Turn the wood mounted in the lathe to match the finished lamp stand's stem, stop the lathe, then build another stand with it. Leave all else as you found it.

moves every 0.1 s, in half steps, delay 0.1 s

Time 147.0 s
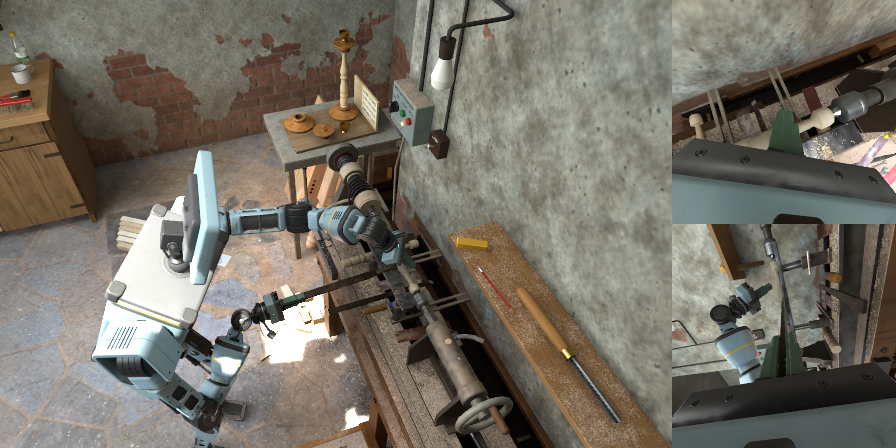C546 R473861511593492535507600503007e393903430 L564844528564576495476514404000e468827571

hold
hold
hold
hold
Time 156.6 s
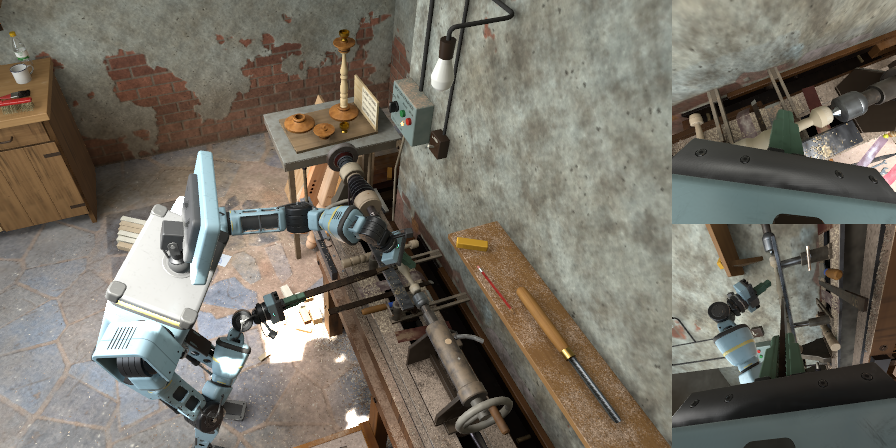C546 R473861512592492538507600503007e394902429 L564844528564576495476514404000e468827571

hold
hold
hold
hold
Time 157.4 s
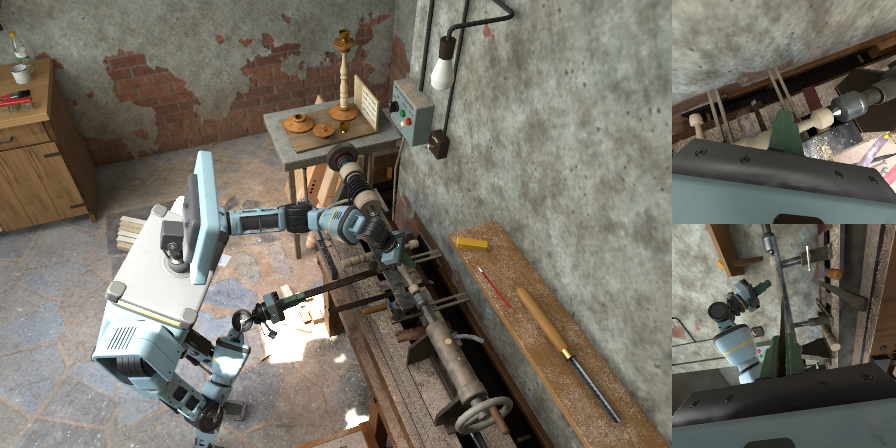C546 R473861512592492538507600503007e395902429 L564844528564576495476514404000e468827571

hold
hold
hold
hold
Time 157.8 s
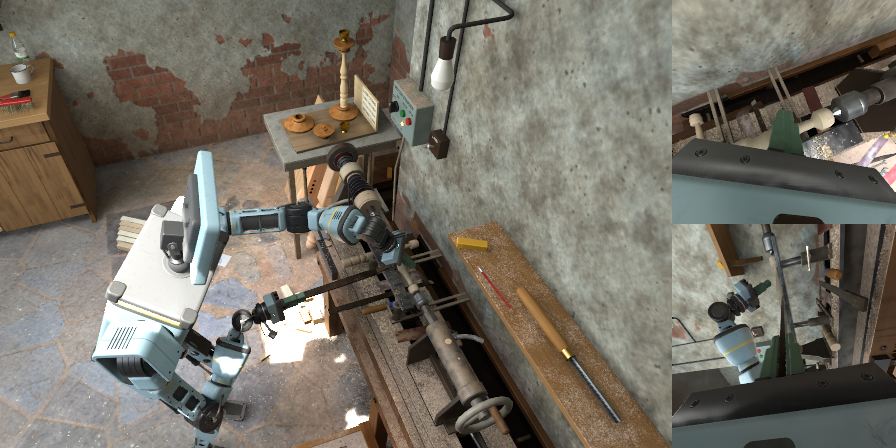C546 R473861512592492538507600503007e395902429 L564844528564576495476514404000e468827571

hold
hold
hold
hold
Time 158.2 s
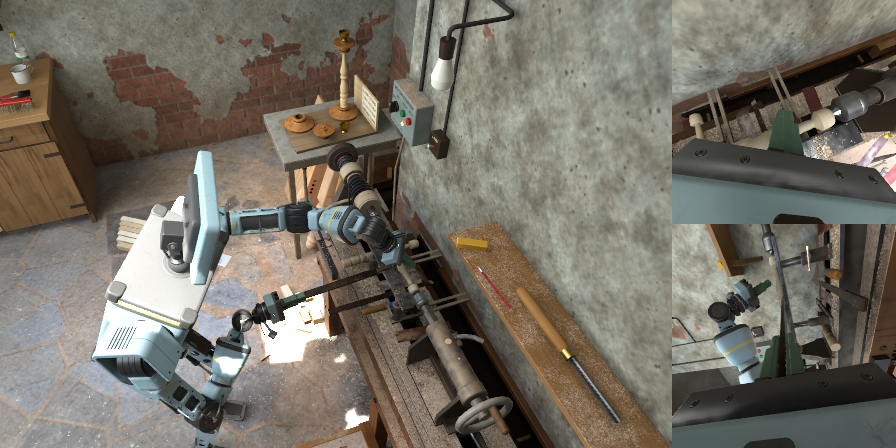C546 R473861512592492538507600503007e395902429 L564844528564576495476514404000e468827571

hold
hold
hold
hold
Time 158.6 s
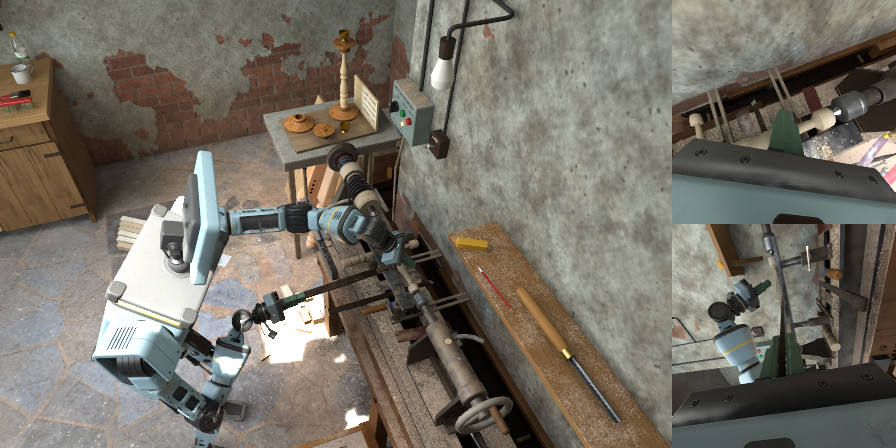C546 R473861512592492538507600503007e395902429 L564844528564576495476514404000e468827571

hold
hold
hold
hold
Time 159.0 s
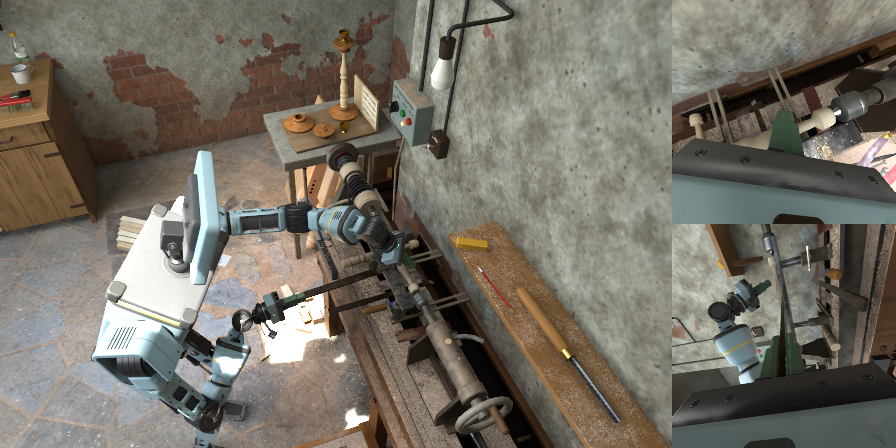C546 R473861512592492538507600503007e395902429 L564844528564576495476514404000e468827571

hold
hold
hold
hold
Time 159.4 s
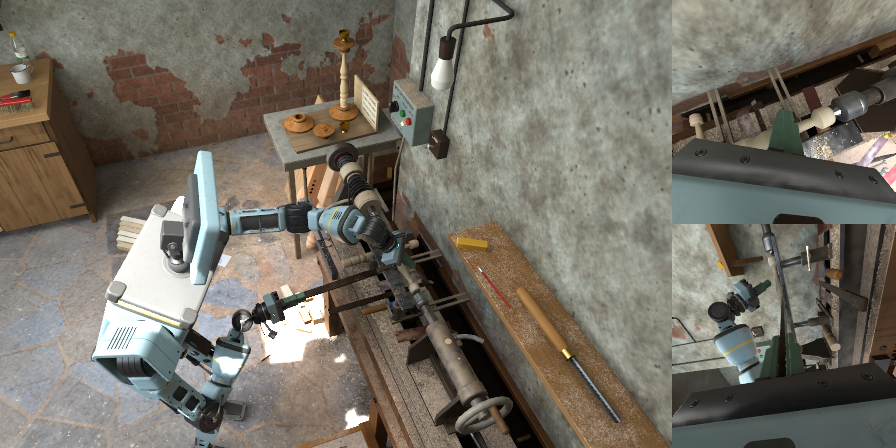C546 R473861512592492538507600503007e395902429 L564844528564576495476514404000e468827571

hold
hold
hold
hold
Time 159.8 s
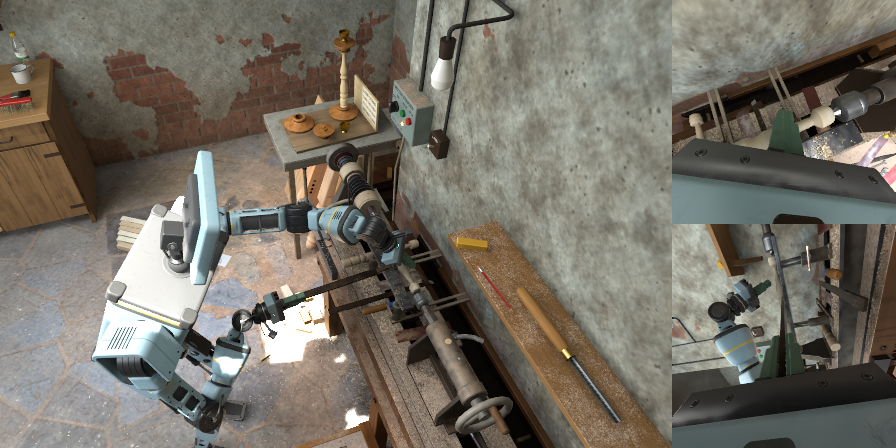C546 R473861512592492538507600503007e395902429 L564844528564576495476514404000e468827571

hold
hold
hold
hold
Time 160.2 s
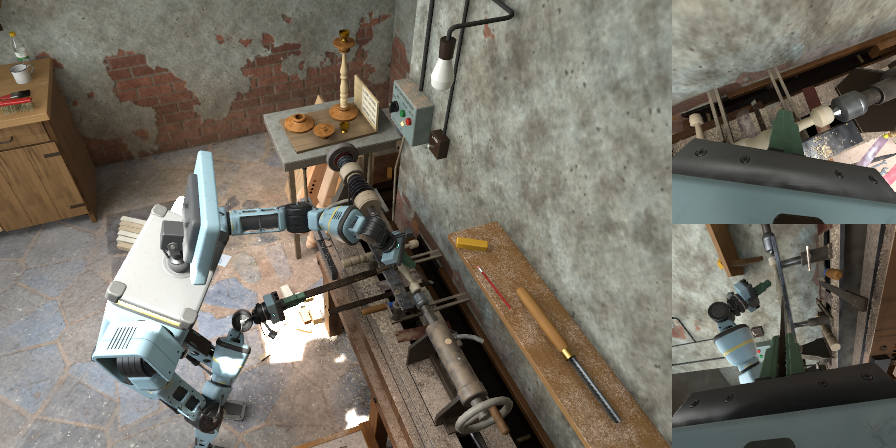C546 R473861512592492538507600503007e395902429 L564844528564576495476514404000e468827571

R500496500501500494500
R500496500502500492500
R498496498
R499494496
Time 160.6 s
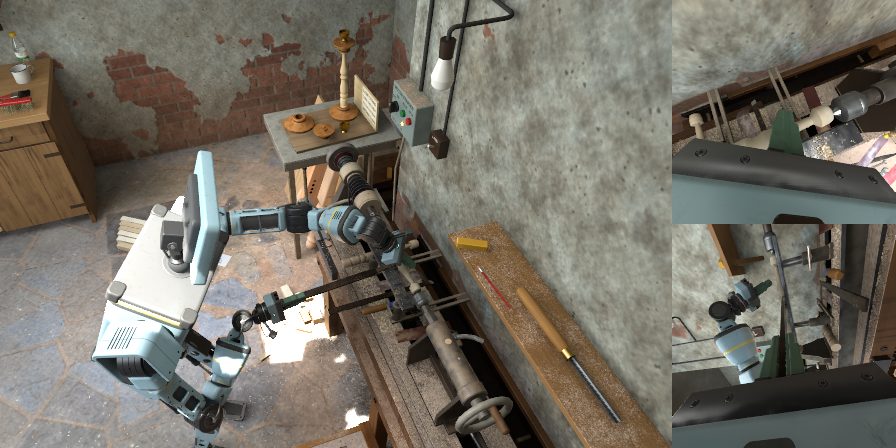C546 R473861512592491538508600503007e394902429 L564844528564576495476514404000e468827571

hold
R500496498501500494500
hold
R502498500
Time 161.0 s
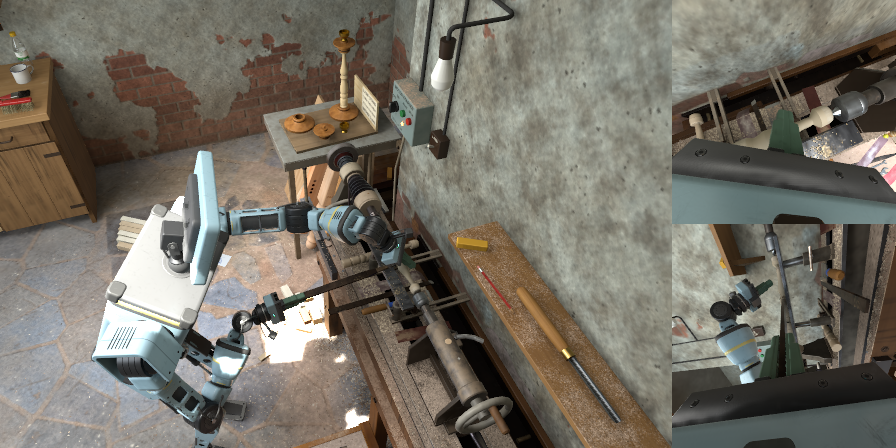C546 R473861511592490538509600503007e394902428 L564844528564576495476514404000e468827571

R502506500503500497500
R504512501503500495500e497500493
R508510502e503498495
R511502505e508498502
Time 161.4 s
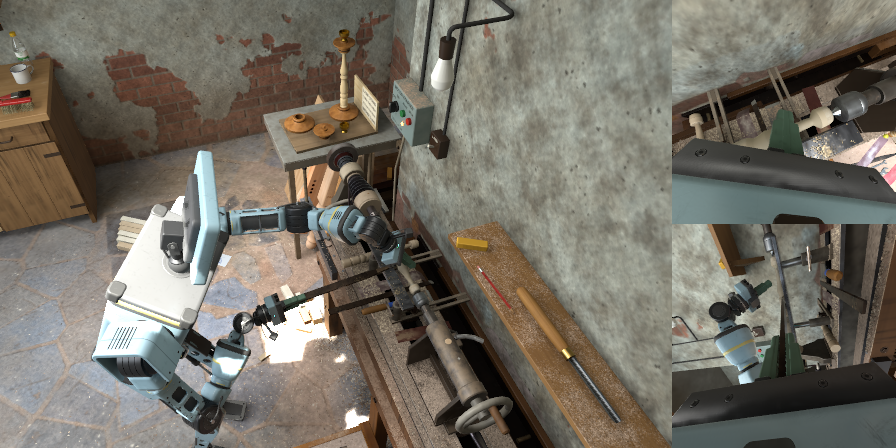C546 R474863511592489538511599504007e394902428 L564844528564576495476514404000e468827571

R510498502500500498500e505498505
Re502500502
hold
L500500500
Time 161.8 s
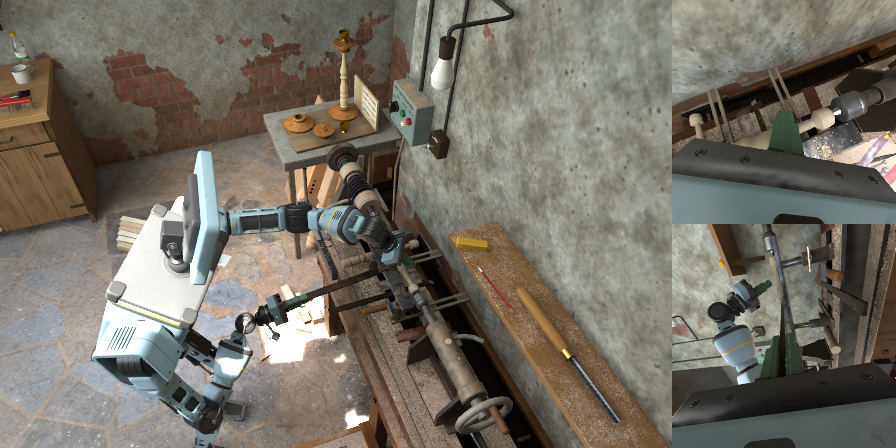C546 R475863512592489538510599504007e395902428 L564844528564576495476514404000e468827571

hold
hold
R502500502
R501500504500498498500
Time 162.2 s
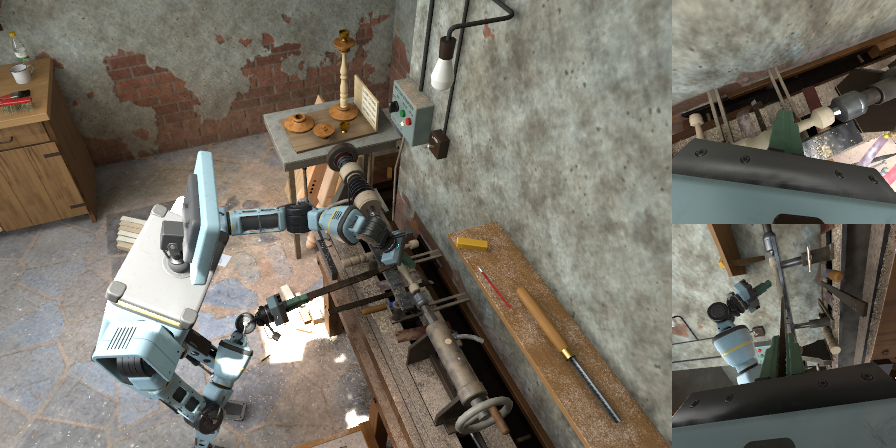C546 R476863512592489538510599504007e395902428 L564844528564576495476514404000e468827571

hold
hold
hold
R504500501500500498500
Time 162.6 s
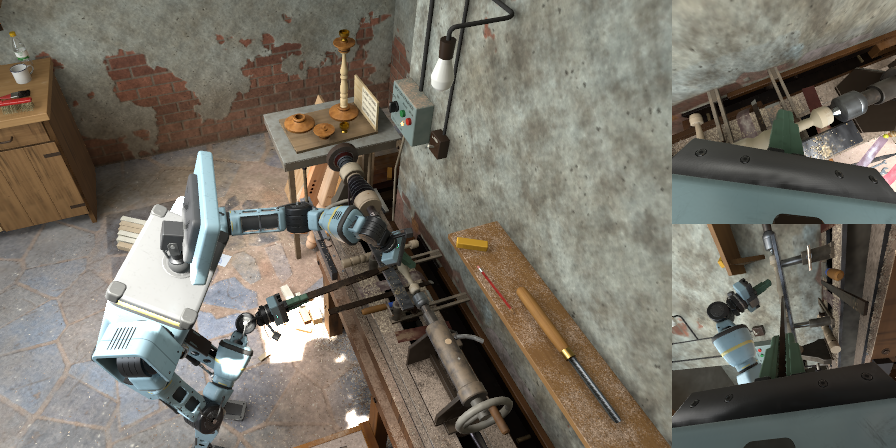C546 R475863512592489538510599504007e394902428 L564844528564576495476514404000e468827571

hold
hold
hold
R504498501
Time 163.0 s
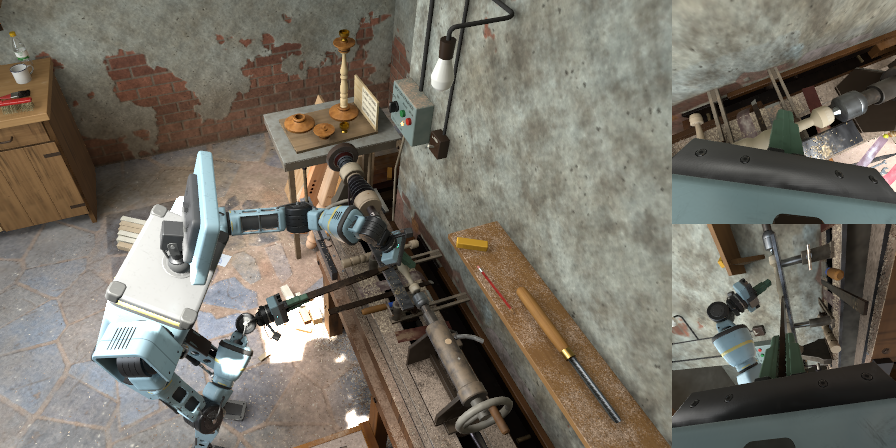C546 R476863512592489538510599504007e395902428 L564844528564576495476514404000e468827571

hold
R506502501500500500500
R504498501
hold
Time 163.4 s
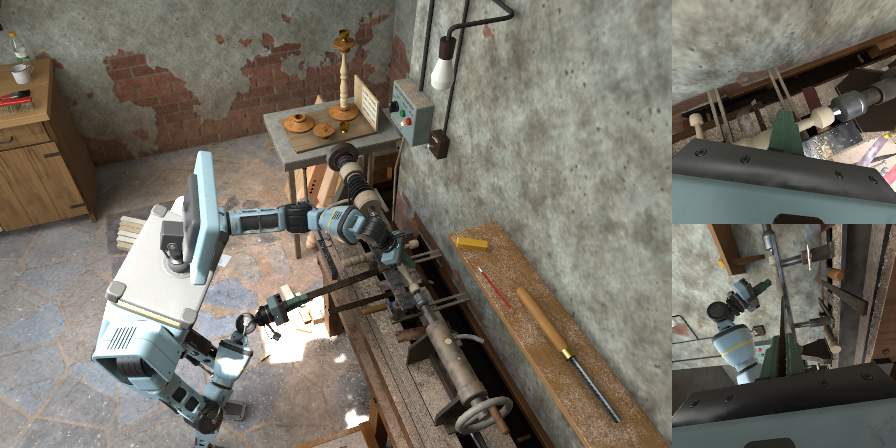C546 R476863512592489539510599504007e395902428 L564844528564576495476514404000e468827571

R505500503
hold
hold
R506500501
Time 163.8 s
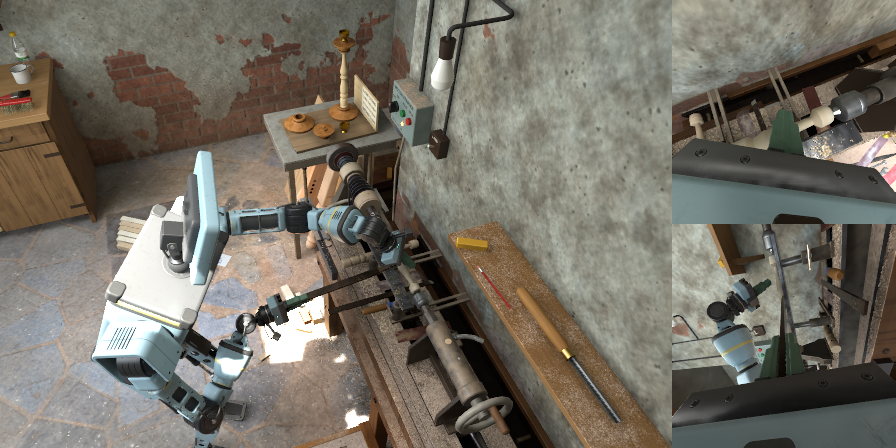C546 R476863512592489538510599504007e395902428 L564844528564576495476514404000e468827571

R506502501
R508508500
R506502501
hold
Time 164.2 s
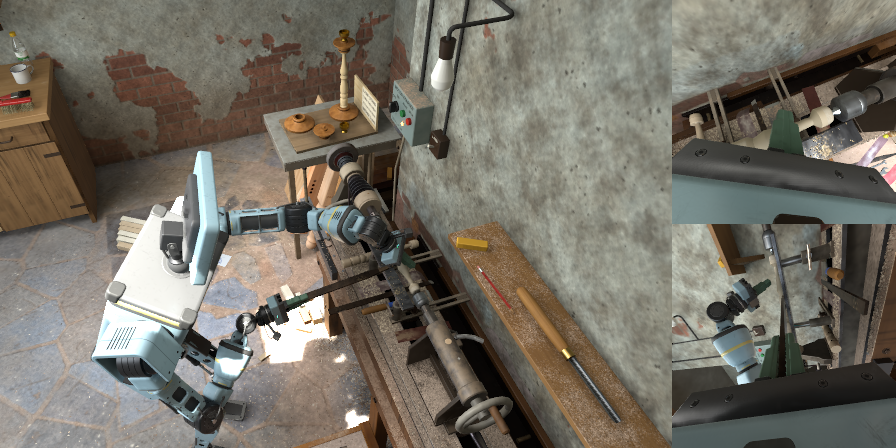C546 R476863512591488539511599504007e394902428 L564844528564576495476514404000e468827571

hold
hold
hold
hold
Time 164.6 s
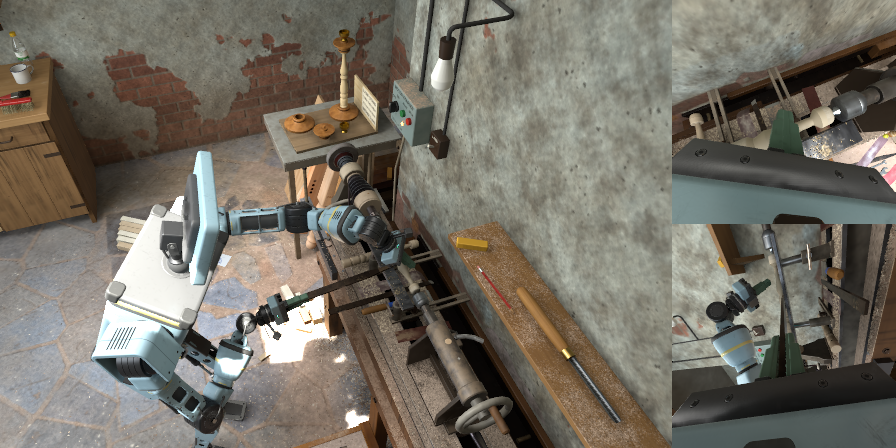C546 R476863512592489539510599504007e395902428 L564844528565576495476514404000e468827571

R504502501500498500500
hold
R503500503
hold
